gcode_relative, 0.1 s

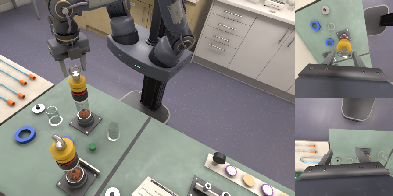R 443 -130 242, -1 0 -100, -29 96 0, 74. L 558 70 320, 0 0 -100, -97 25 0, 56. Camera 824 531 762, -58 -34 -74, -61 78 12

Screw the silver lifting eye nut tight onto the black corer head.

T2 G91 G1 X0.4 Y-0.5 Z-0.7 A0.1 B0.0 C12.6 S15.5
